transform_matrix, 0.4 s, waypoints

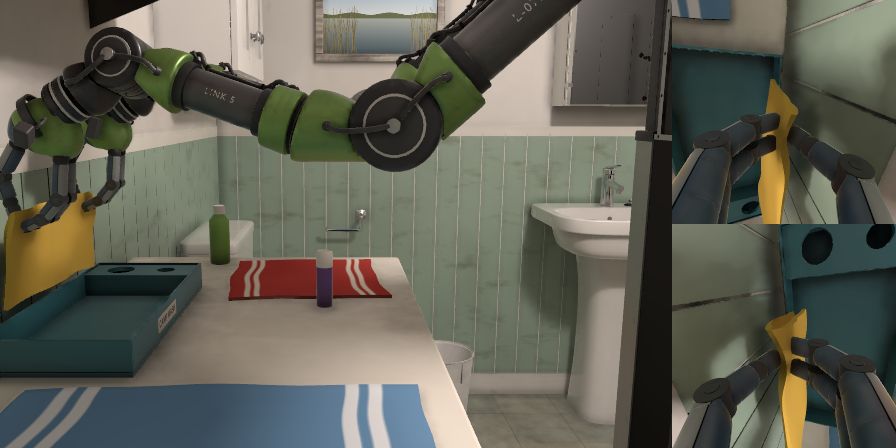R 819 -81 187, 32 0 -95, -95 0 -32, 4, tips 0 -10 146, 12 11 146, -12 11 147. L 819 109 189, 32 0 -95, 95 0 32, 4, tips 0 9 145, 12 -11 147, -12 -12 146. Base. Camera 416 910 318, 1 -99 -17, -100 -1 0
right matrix: 0.001 -0.948 0.319 0.819 -1.000 -0.002 -0.004 -0.081 0.004 -0.319 -0.948 0.187; gripper: 0.004; thumb: 0.000 -0.010 0.146; index: 0.012 0.011 0.146; middle: -0.012 0.011 0.147
left matrix: 0.003 0.946 0.324 0.819 1.000 -0.002 -0.001 0.109 0.000 0.324 -0.946 0.189; gripper: 0.004; thumb: 0.000 0.009 0.145; index: 0.012 -0.011 0.147; middle: -0.012 -0.012 0.146
base: 0.000 0.000 0.000

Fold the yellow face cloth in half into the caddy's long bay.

right matrix: 0.005 -0.946 0.324 0.823 -1.000 -0.006 -0.002 -0.081 0.004 -0.324 -0.946 0.134; gripper: 0.000; thumb: 0.000 -0.008 0.145; index: 0.012 0.010 0.146; middle: -0.012 0.008 0.146
left matrix: -0.006 0.944 0.331 0.821 1.000 0.006 0.002 0.110 0.000 0.331 -0.944 0.136; gripper: 0.000; thumb: 0.000 0.004 0.143; index: 0.012 -0.007 0.146; middle: -0.012 -0.010 0.145
